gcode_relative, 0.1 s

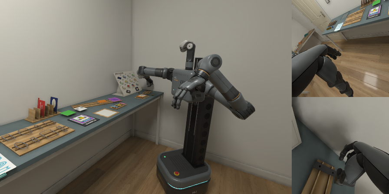R 94 -761 865, -13 13 -98, -76 -65 1, 13, tips 17 25 107, 26 66 109, 6 44 75, -13 40 67. L 386 468 1045, 0 0 -100, -100 0 0, 96, tips 17 13 122, 29 -106 123, 6 -107 125, -18 -107 121. Base. Camera 789 1027 1257, -33 -91 -27, -94 33 3

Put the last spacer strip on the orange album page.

T1 G91 G1 X3.4 Y0.7 Z-10.4 A0.0 B0.0 C-0.4 S13.5
